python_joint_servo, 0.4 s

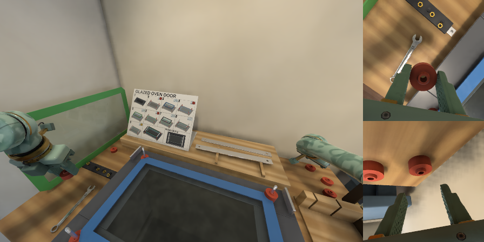R joints 84 49 -88 41 63 -69 -78, 624 -672 55, 22 -68 -70, 95 32 0, 50. L joints 74 78 -52 122 117 -112 83, 462 383 186, 25 3 -97, 10 -99 0, 37. Torso joints 245. Base. Head 0 30. Camera 197 0 534, 87 0 -50, 0 -100 0
right.servo_j([1.461, 0.861, -1.536, 0.711, 1.095, -1.211, -1.363])
right.gripper.move(0.050)
left.servo_j([1.287, 1.364, -0.903, 2.121, 2.038, -1.960, 1.444])
left.gripper.move(0.037)
torso.move(0.245)
base.move(0.000, 0.000, 0.000)
head.move(0.002, 0.523)

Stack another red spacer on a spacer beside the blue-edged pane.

right.servo_j([1.446, 0.849, -1.539, 0.689, 1.080, -1.179, -1.366])
left.gripper.move(0.032)
